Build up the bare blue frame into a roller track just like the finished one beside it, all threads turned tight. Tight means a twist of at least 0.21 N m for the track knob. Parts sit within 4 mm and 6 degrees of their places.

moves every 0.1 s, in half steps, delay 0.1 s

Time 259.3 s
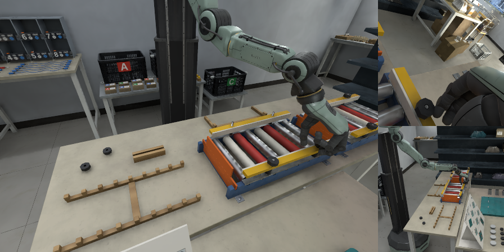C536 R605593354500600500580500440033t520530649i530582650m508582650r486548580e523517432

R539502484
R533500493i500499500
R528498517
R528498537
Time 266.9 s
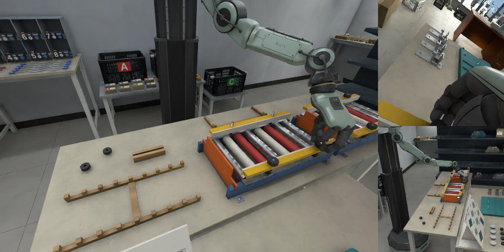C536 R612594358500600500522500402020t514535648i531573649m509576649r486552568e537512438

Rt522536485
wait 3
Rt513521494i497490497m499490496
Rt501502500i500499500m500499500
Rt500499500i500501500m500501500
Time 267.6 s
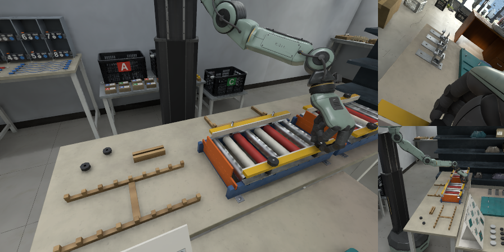C536 R612594358500600500523500403020t515535648i532574650m509575649r486552568e536512438

hold
Rt502500500i500501500m500501500
Rt502500500i500501500
Rt502496500i500505500m500504500
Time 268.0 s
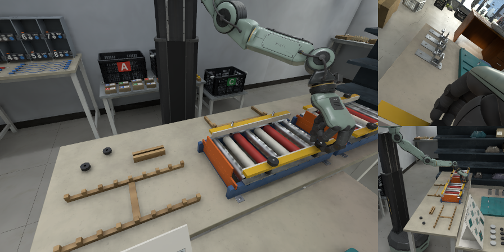C536 R613594358500600500522500403025t513533648i532575650m509578650r486552568e537512438

Rt505493500i500510500m500509500r500498505
Rt506492500i499510500m499511500r500499506
R500500500t504496500i499506500m499505500r500499506
Rr500499506
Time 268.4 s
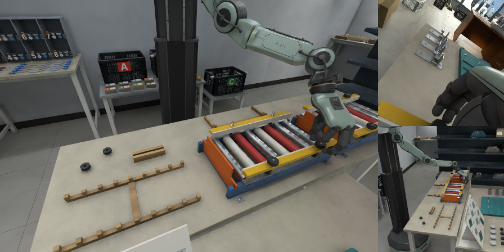C536 R613594358500600500522500402042t518525648i531585650m509587650r486550572e537512438

Rt500501500r500499505
R500492500r500498505
R500476500500502500500r500499503
R490468499
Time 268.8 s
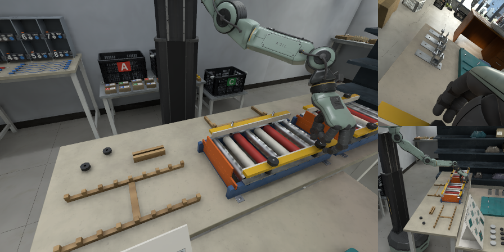C536 R613593358500600500522500402041t519526648i531586650m508586650r486548579e537512439

R468468501500500500500
R444478504500496500500
R424486503500494500500
R412494505500494500500
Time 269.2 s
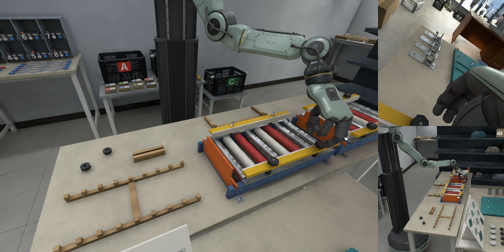C536 R604586359501600500523499403041t519526648i531586650m508586650r486548580e529520442

R398500504500492500500
R382504504500492500500
R372506507500492500500
R366508507500490500500
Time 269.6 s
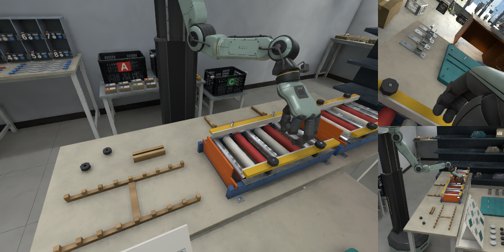C536 R581586359501600499528499404041t519526648i531586650m508586650r486548580e512532450

R366508507500490502500
R368508507500492502500
R370510507500492500500
R370512507500492500500
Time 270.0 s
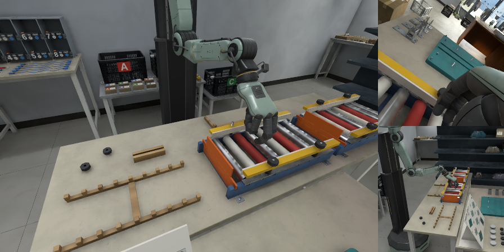C536 R552588361501600499535498406041t519526648i531586650m508586650r486548580e494539461

R370510507500492502500
R370510507500492502500
R370512507500492502500
R370514507498492502500
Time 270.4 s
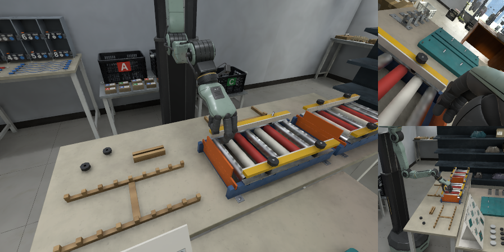C536 R524590363502600498541498409041t519526648i531586650m508586650r486548580e484542470

R370514507498492502500
R370512507500492500500
R372514507500492502500
R372516507500492502500
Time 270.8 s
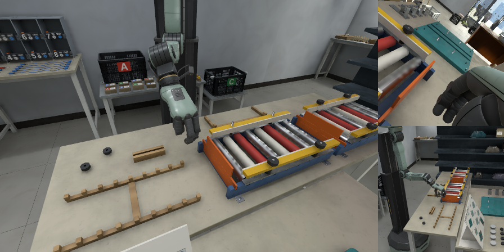C536 R495592364503600497547496412041t519526648i531586650m508586650r486548580e479543476

R372518507500492502500
R370520505500492502500
R372522505500492502500
R372522505500492502500
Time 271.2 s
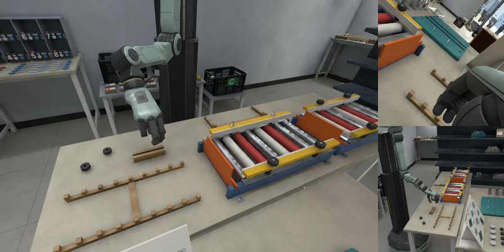C536 R467596365503600496553495415041t519526648i531586650m508586650r486548580e475542472

R372524507502492502500
R372528507502492502500
R380532506500492502500
R392536505500492502500
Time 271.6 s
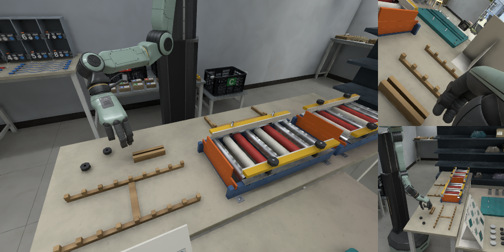C536 R439602367503600497558495419041t519526648i531586650m508586650r486548580e465540462

R416536504500494502500
R446532503
R472524501
hold
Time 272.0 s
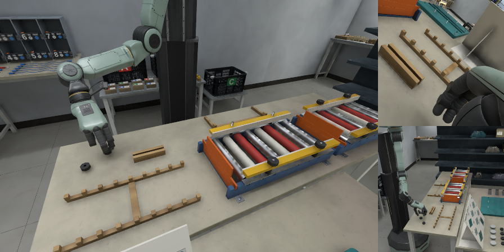C536 R422610368504600496561495421041t519526648i531586650m508586650r486548580e453535454

hold
hold
hold
R500510502500498500500
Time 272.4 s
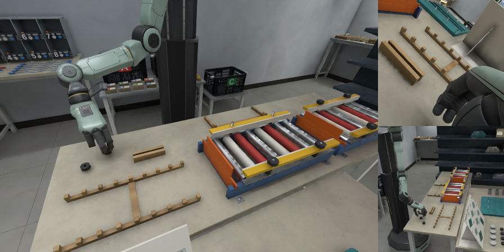C536 R422610368503600497561496421041t519526648i531586650m508586650r486548580e453535454

R502520502500496500500
R502526500
R500526500
R498522500
